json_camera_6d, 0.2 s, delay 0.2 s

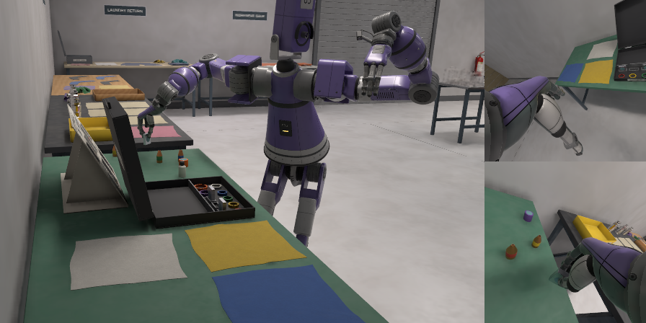R -420 -117 2099, -3 96 27, -90 -15 42, 7, tips 15 35 124, 23 56 125, 6 58 124, -10 42 56. L 390 -219 1465, -3 96 27, 41 -24 88, 96, tips 15 12 123, 21 -106 124, 4 -106 125, -13 -107 122. Base. Camera 556, 3 -96 -27
{"right": {"position": [-0.420, -0.117, 2.099], "rotation": [-0.442, 0.227, -0.868, -0.897, -0.147, 0.418], "gripper": 0.007, "thumb": [0.015, 0.035, 0.124], "index": [0.023, 0.056, 0.125], "middle": [0.006, 0.058, 0.124], "ring": [-0.010, 0.042, 0.056]}, "left": {"position": [0.390, -0.219, 1.465], "rotation": [-0.913, -0.136, 0.383, 0.406, -0.236, 0.883], "gripper": 0.096, "thumb": [0.015, 0.012, 0.123], "index": [0.021, -0.106, 0.124], "middle": [0.004, -0.106, 0.125], "ring": [-0.013, -0.107, 0.122]}, "base": [0.000, 0.000, 0.000]}

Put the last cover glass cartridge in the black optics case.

{"right": {"position": [-0.419, -0.134, 2.045], "rotation": [-0.362, 0.241, -0.900, -0.932, -0.120, 0.343], "gripper": 0.000, "thumb": [0.016, 0.048, 0.120], "index": [0.023, 0.050, 0.123], "middle": [0.006, 0.052, 0.122], "ring": [-0.010, 0.042, 0.056]}, "left": {"position": [0.390, -0.219, 1.465], "rotation": [-0.913, -0.136, 0.383, 0.406, -0.236, 0.883], "gripper": 0.096, "thumb": [0.015, 0.012, 0.123], "index": [0.021, -0.106, 0.124], "middle": [0.004, -0.106, 0.125], "ring": [-0.013, -0.107, 0.122]}, "base": [0.000, 0.000, 0.000]}
